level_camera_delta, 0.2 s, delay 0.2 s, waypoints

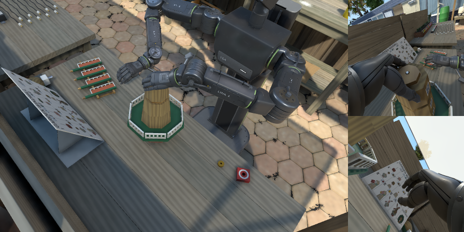R -177 801 781, -66 66 -36, -32 -68 -66, 24, tips 12 21 104, 18 57 106, 3 57 105, -10 58 102, -23 60 92. L -16 639 628, -15 88 45, 99 13 6, 81, tips 12 9 103, 17 -85 105, 3 -85 106, -10 -81 103, -23 -82 89. Base. Camera 972, 6 80 59, 100 -8 0

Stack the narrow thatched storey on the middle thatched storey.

R500500500500500500501t500500500r500500500l500499500 L500516500500500500497t500501500i500499500m500499500r500499500l500500500 B500500500
